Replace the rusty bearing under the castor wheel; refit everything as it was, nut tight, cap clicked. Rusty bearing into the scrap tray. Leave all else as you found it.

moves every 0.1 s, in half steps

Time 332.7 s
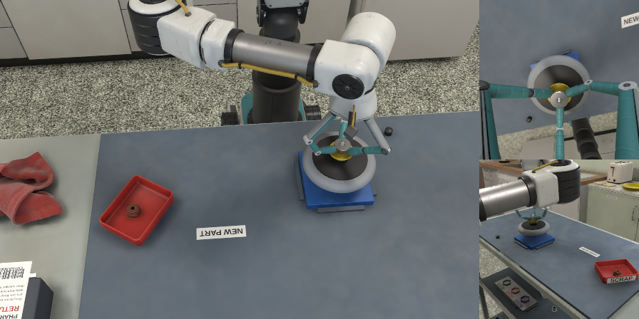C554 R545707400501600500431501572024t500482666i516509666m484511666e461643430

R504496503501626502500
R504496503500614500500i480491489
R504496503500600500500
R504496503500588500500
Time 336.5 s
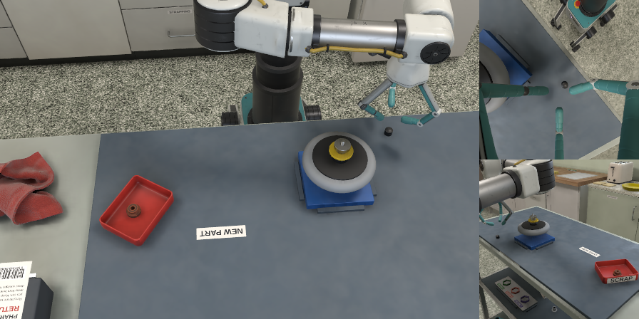C554 R576716430500600500592500539042t500472667i524513667m476514667e489643430

R518568518
R506544508
R502524504
R501510502
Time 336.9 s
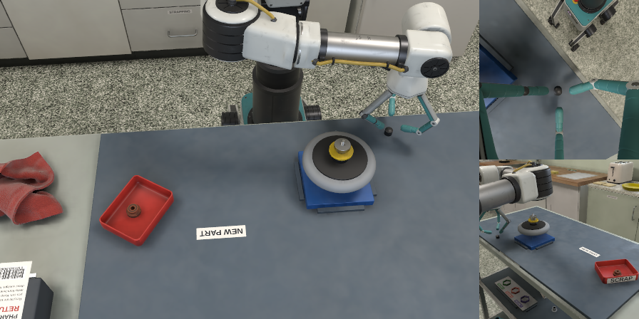C554 R580728433500600500592500539042t500472667i524513667m476514667e491648430

hold
hold
hold
R501514502t500502500i498499500m502498500
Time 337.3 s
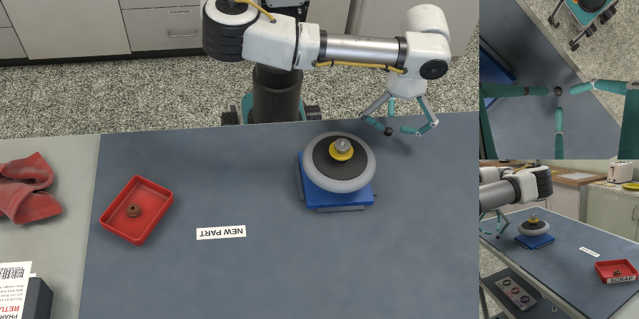C554 R580728433500600500592500539042t500472667i524513667m476514667e491649430

R500528500t500504500i496498500m504497500
R498538501i496498500
R498536501t500501500i498500500m501499500
R499524503t500503499i496498498m504498498
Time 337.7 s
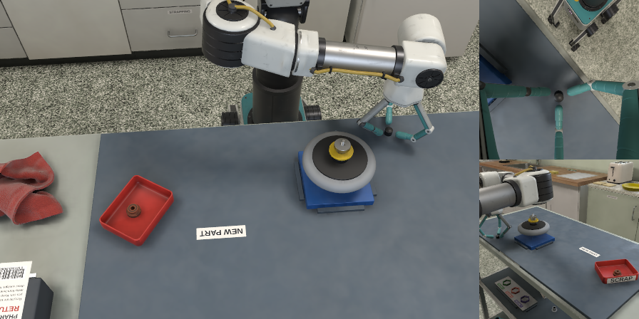C554 R579733432500600500592500539034t500476667i520512667m480511667e491652430

Rt500501500i499500500m501500500
Rt500503499i497498499m504498499
Rt500500501i501500501m499501501
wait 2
Rt500504501i496498501m504498501
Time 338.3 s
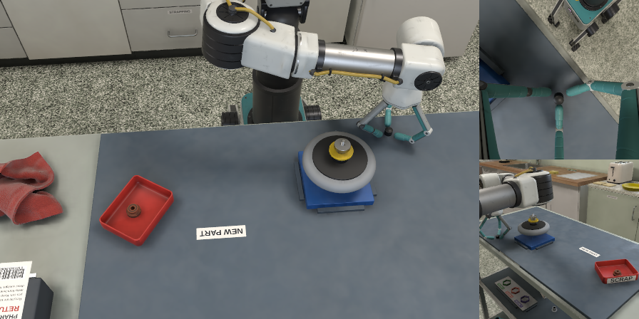C554 R579735433500600500592500539031t500478667i519511667m481511667e491652430

Rt500505500m504498500
Rt500505500m504497500
Rt500505500i495497500m504497500
Rt500505500i495497500m504497500
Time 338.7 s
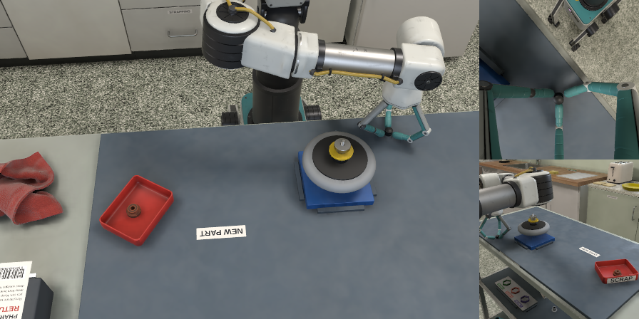C554 R579735433500600500592500539020t500484668i514508668m486508667e491652430

Rt500505500m504498500
Rt500501500i499500500m501500500
Rt500502498i497498497m503498498
Rt500505497i494496496m506496496
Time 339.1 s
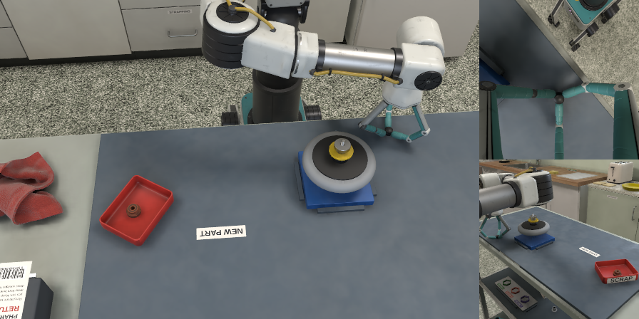C554 R579735433500600500592500539015t500486668i512507668m488507668e491652430

Rt500505497
R501490502
R501472502i495497497m505497497
R503448501
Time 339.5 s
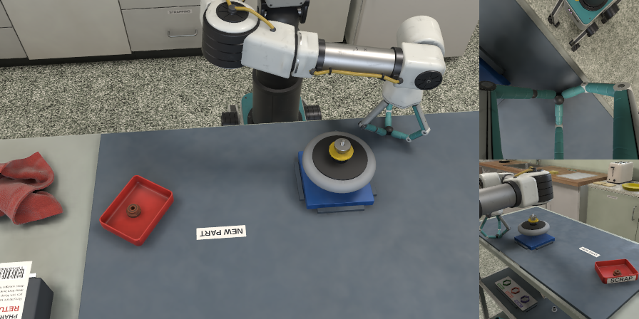C554 R579734433500600500592500539013t500487667i511506667m488506667e490652430

R501426502
R493410495
R480400481
R458402460
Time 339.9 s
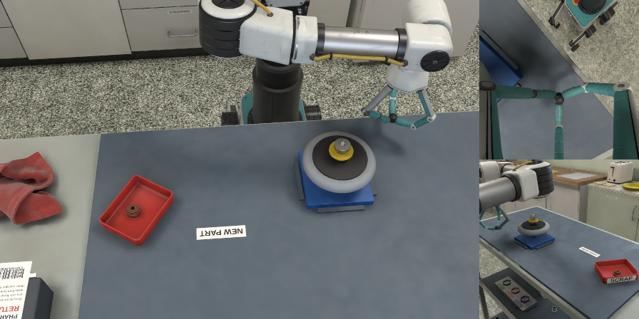C554 R578721431500600500592500539013t500487667i511506667m488506667e489645430

R435410441
R419420426
R411426419
R410428417
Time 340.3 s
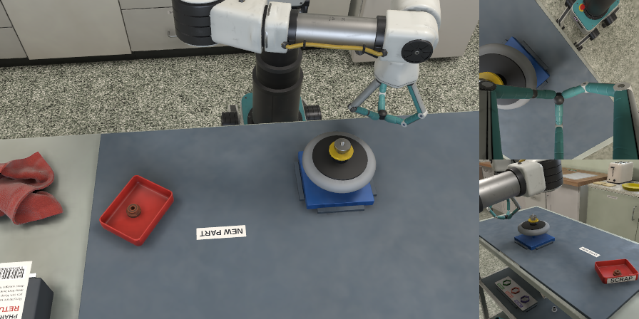C554 R566707420501600500592500539013t500487667i511506667m488506667e477638430

R409430415
R410440417
R416456421
R431478436
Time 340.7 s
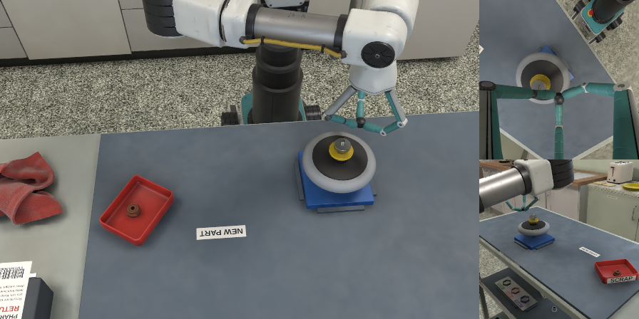C554 R551697407501600500592499539013t500487667i511506667m488506667e466635431

R455500458
R476512478i495498498m506497497
R492514493
R499508498
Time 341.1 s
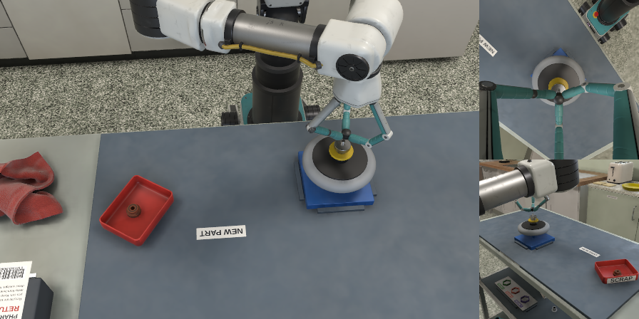C554 R545698401500600500592500539013t500487667i511506667m488506667e462636431

hold
hold
hold
R502506504
R502514504
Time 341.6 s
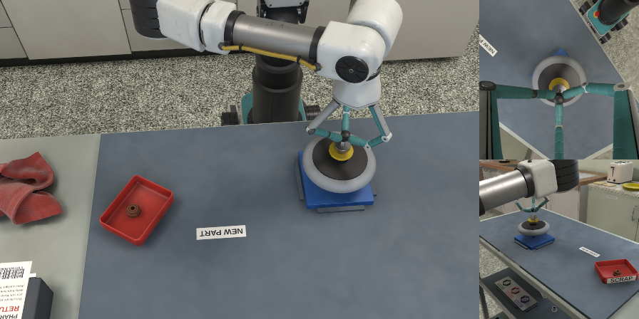C554 R545699400500600500592500539013t500487667i511507667m488507667e462636431

R502520504
R501520502
R501514502
hold
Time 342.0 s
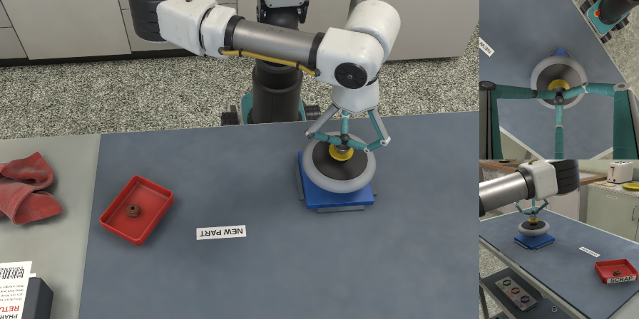C554 R545702401500600500592500539013t500488667i511507667m488507667e461637431

hold
hold
hold
R503500501
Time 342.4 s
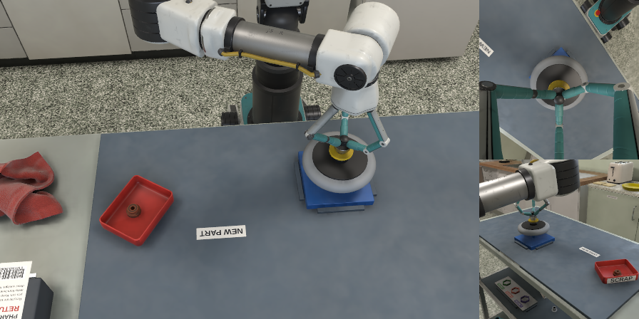C554 R545703401500600500592500539013t500488667i511507667m489507667e461638431

R503504501
hold
hold
hold
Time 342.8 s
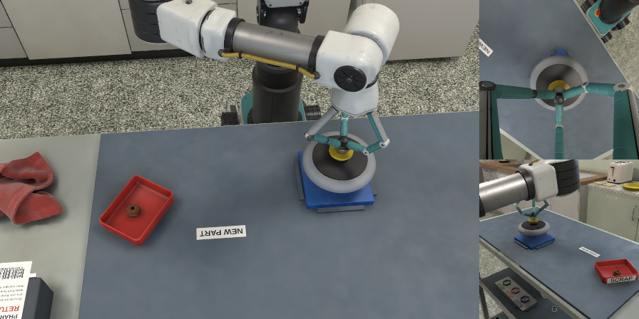C554 R545703401500600500592500539013t500487667i511507667m489507667e461638431

R503498501500502500500t500502499i495498498m504498498
R503498501500504500500t500501499i498499499m501499499
R501498502500502500500t500499500i501500500m499500500
R501496502500498500500t500499500i501501500m499501500
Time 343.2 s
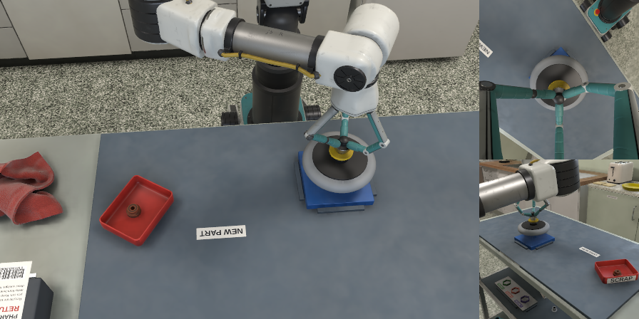C554 R545703400500600500593500537014t500487667i512507667m488507667e461638431

R502488504t500498500i501501500m498501500
R504478503t500498500i502501500m498501500
R504470503t500495500i505503500m496502500
R502468504i504502500
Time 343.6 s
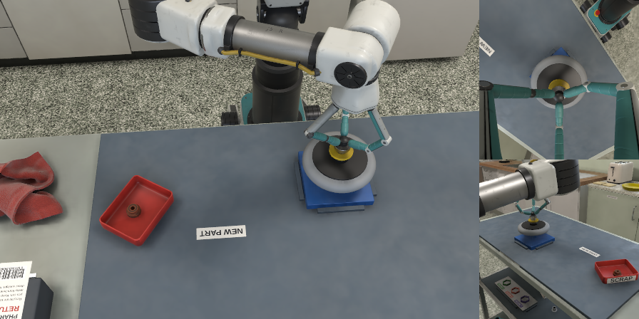C554 R545701400500600500592500539020t500484667i515508667m486508667e461637431

R502476504
hold
hold
hold
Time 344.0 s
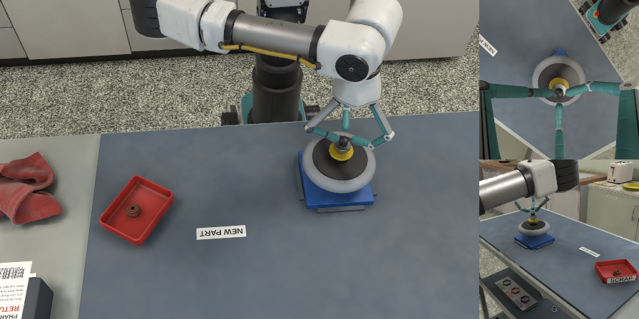C554 R545698401500600500592500539026t500481667i517510668m483510667e462636431

Rt500502500i498499500m502499500
Rt500504500i496497500m504498500
hold
Rt500504501i496498500m504497501
Rt500504501i496498500m504497501
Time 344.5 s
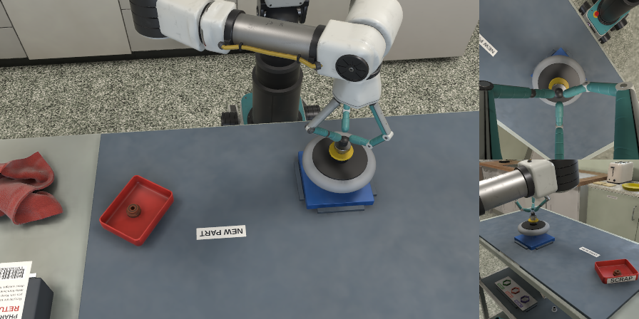C554 R545698401500600500592500539017t500485667i513507667m487508667e462636431

Rt500504500i496498500m504497500
Rt500505500i496498500m505497500
Rt500505500i496498500m505497500
Rt500505500i496498500m505498500
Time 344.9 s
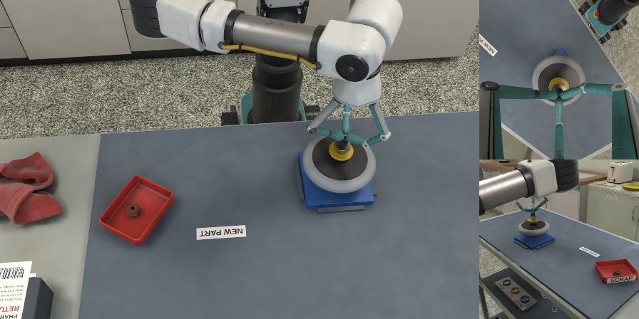C554 R545698401500600500592500539004t500491668i508505667m493504668e462636431

Rt500505500i496497500m505497500
Rt500505500i496497500
R501504502t500502499i498499499m502498498
R501510502t500504498i496498498m505497497
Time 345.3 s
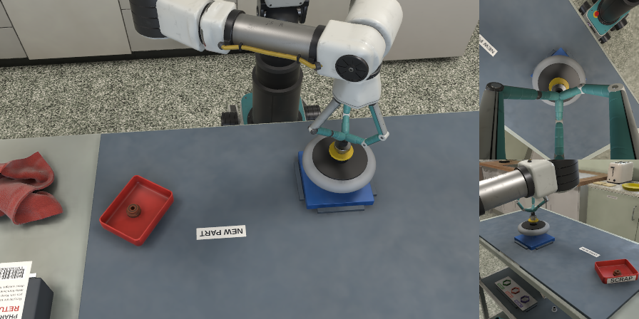C554 R545698401500600500592500539000t500494668i506503668m495503669e461636431

R501516502t500504497i496498497
R502520504m505497497
R504524503t500504498i495497497m506496496
R504530503t500506497i492495496m509495495
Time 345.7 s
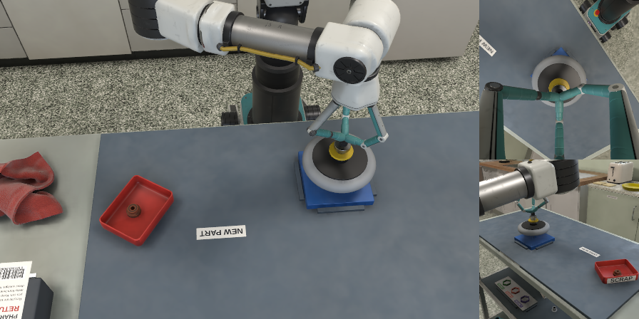C554 R545699400501600500592499538000t500495666i505503666m496503667e461636431

R504534503t500507498i492495496m509494496
R503538501t500506498
R503536501
hold
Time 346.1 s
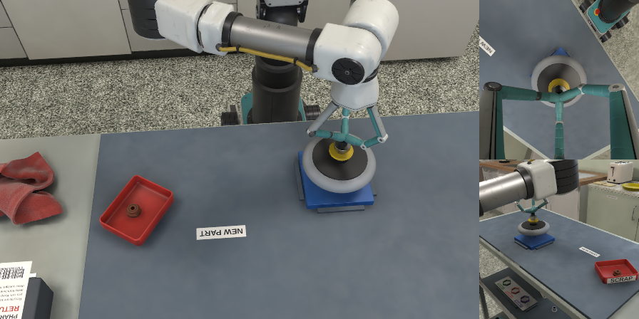C554 R545700401501600499592499538000t500496664i505503665m496503665e461637431

hold
R503518501t500506500i492495498
R504498503t500495512i502501510m499500510
R504462503t500476526i520511525m478512527
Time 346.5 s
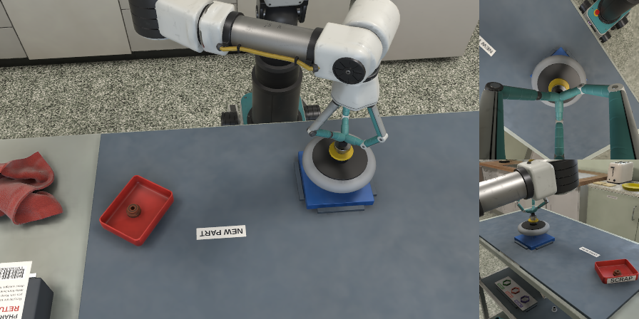C554 R545699401501600500592499539000t500495669i506503670m496503670e462637431

R501424506t500453532i540523531m459523531
R491398518t500452525i538522523m459524523
R480376537t500471510i526515510m474516509
R467390565i510506503m491506503
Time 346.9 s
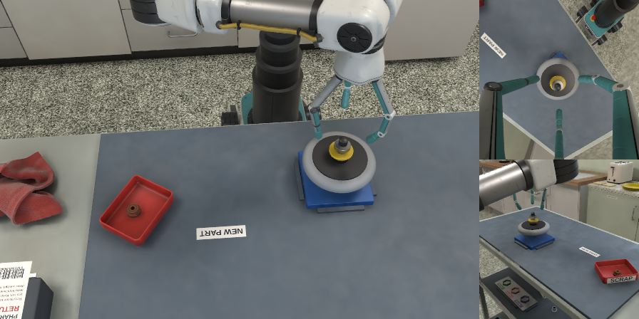C554 R543683403501600500592500539098t500444699i547527699m452528699e461630432

R458418578t500497501i504502501m497502501e446444526
R459452576e448452526
R467472561e455464522
R483488537e475482512
